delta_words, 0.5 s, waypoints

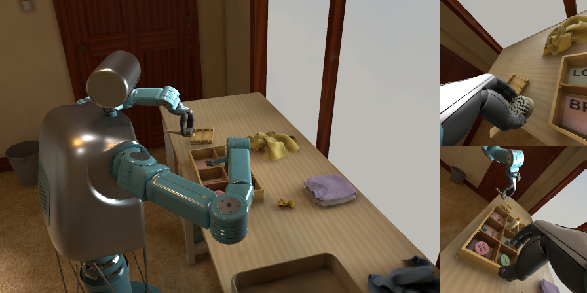R 14 742 1147, -1 98 18, -3 -18 98, 54, tips 15 12 124, 21 81 125, 4 82 125. L -174 775 1560, 0 100 0, -35 0 -93, 33, tips 14 -22 124, 24 -70 125, 7 -70 125. Base. Camera 915, -2 48 87, 100 3 0

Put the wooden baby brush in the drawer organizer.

R right 0 open 1t500499500i500500500m500500500 L right 82 down 15 near 140 cw 35 close 14t501490498i499506499m500505498 B500500500
